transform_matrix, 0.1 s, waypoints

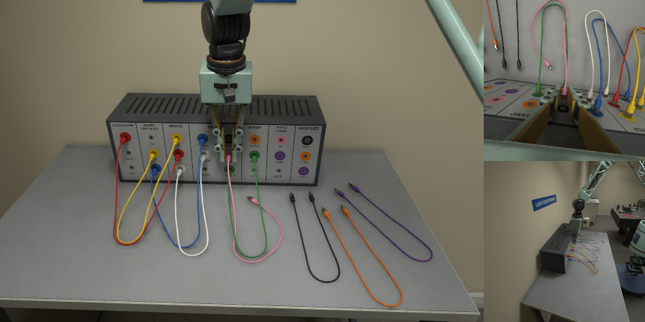R 786 313 124, 4 0 -100, 0 100 0, 18. Base. Camera -8 254 619, 84 2 -55, 3 -100 0
matrix: -0.999 0.002 0.043 0.786 0.002 1.000 0.000 0.313 -0.043 0.000 -0.999 0.124; gripper: 0.018
base: 0.000 0.000 0.000

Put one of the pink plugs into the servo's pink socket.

matrix: -0.999 -0.001 0.049 0.786 -0.001 1.000 -0.002 0.312 -0.049 -0.002 -0.999 0.123; gripper: 0.022
base: -0.001 0.000 0.001
